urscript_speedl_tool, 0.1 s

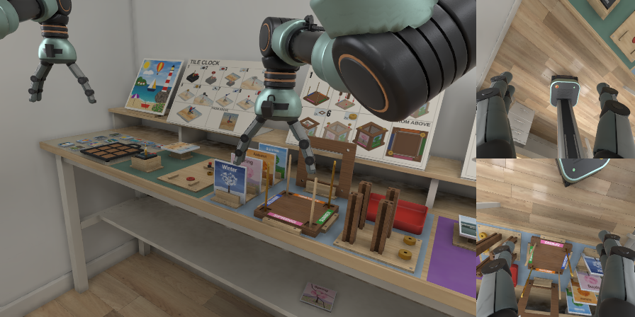R 80 199 607, 0 100 0, -95 0 33, 126, tips 0 -75 146, 12 74 147, -12 74 147. L -464 118 854, 0 100 0, 100 0 2, 126, tips 0 75 145, 12 -74 147, -12 -74 147. Base. Camera 1207, 1 31 95, 100 -4 0

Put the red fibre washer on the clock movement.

speedl(in_tool([0.000, 0.000, 0.000, 0.00, 0.00, 0.00]), a=5) # right
rq_move(0) # right
set_thumb([0.000, 0.000, 0.000]) # right
set_index([0.000, 0.000, 0.000]) # right
set_middle([0.000, 0.000, 0.000]) # right
speedl(in_tool([-0.003, 0.004, -0.002, 0.00, 0.00, 0.00]), a=5) # left
rq_move(0) # left
set_thumb([0.000, 0.000, 0.000]) # left
set_index([0.000, 0.000, 0.000]) # left
set_middle([0.000, 0.000, 0.000]) # left
set_base([0.235, 0.224, -0.14])
